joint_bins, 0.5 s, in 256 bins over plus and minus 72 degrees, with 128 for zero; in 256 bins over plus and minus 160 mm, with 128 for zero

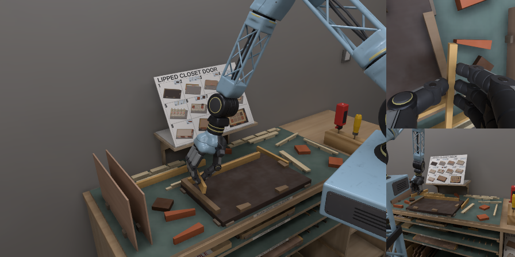R joints 19 46 23 119 1 8 -64, 667 81 985, 18 27 -95, 48 81 32, 6, tips 0 -14 176, 30 15 178, 0 15 178, -30 15 178. Torso joints 699. Base. Camera -25 807 1610, 64 -65 -40, -72 -69 -5

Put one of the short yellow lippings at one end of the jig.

142 138 137 131 113 128 107 0 128 128 128 128 128 128 128 128 128 128 128 128 129 128 128 128
